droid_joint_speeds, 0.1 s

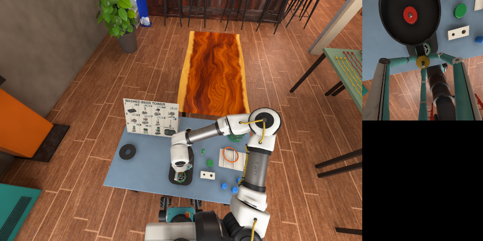R joints 122 20 -120 125 -77 60 57, 323 0 191, 0 0 -100, -80 -61 0, 38, tips 0 -25 199, 26 9 200, -19 15 199. Torso joints 303. Base. Camera 110 -6 1114, 53 -1 -85, -2 -100 0

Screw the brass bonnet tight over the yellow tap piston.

[0.08, 0.05, 0.08, 0.01, 0.12, 0.08, -0.06, 0.73, 0.000, -0.059, 0.000, 0.033, 0.030, 0.000, -0.051, 0.017, 0.000, 0.000, 0.000, 0.000, 0.00]
